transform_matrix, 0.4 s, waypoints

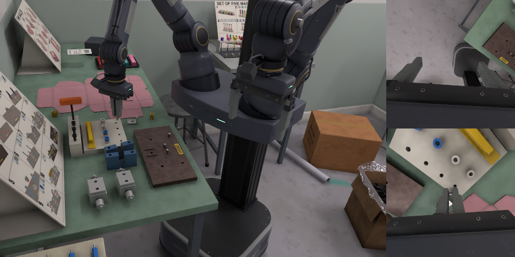R 393 -239 65, 0 0 -100, 28 -96 0, 6. L 433 317 288, 0 0 -100, 0 -100 0, 110. Base. Camera 993 593 633, -67 -53 -52, -66 75 7
right matrix: 0.960 0.278 0.005 0.393 0.278 -0.960 0.002 -0.239 0.005 0.000 -1.000 0.065; gripper: 0.006
left matrix: 1.000 0.000 -0.002 0.433 0.000 -1.000 0.000 0.317 -0.002 0.000 -1.000 0.288; gripper: 0.110
base: 0.000 0.000 0.000

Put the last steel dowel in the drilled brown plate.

right matrix: 0.917 0.399 0.001 0.390 0.399 -0.917 0.003 -0.081 0.002 -0.002 -1.000 0.081; gripper: 0.000
left matrix: 1.000 0.000 -0.001 0.433 0.000 -1.000 -0.001 0.317 -0.001 0.001 -1.000 0.287
base: 0.000 0.000 0.001
